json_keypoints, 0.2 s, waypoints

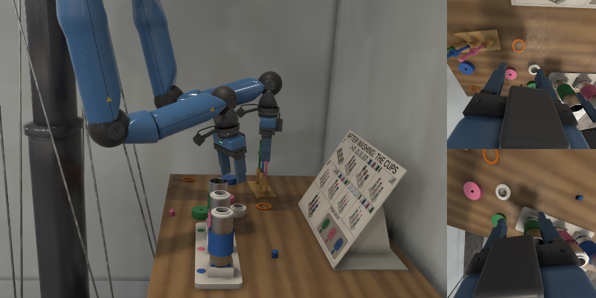R 385 71 168, 13 16 -98, 68 -73 -2, 68. L 463 237 188, 0 0 -100, 7 -100 0, 64. Base. Camera 558 -1164 586, -16 95 -27, 98 17 3
{"right": {"points": [368.9, 52.5, 285.2, 354.9, 103.5, 168.8, 414.9, 39.4, 166.7]}, "left": {"points": [462.6, 237.8, 307.9, 465.5, 195.2, 188.1, 459.6, 279.4, 187.7]}, "base": [0.0, 0.0, 0.000]}

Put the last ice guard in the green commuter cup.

{"right": {"points": [367.1, 85.0, 249.8, 353.1, 137.9, 134.3, 416.9, 77.6, 132.4]}, "left": {"points": [466.2, 251.3, 306.6, 470.7, 209.6, 186.5, 462.6, 293.7, 186.7]}, "base": [0.0, -0.1, 0.000]}
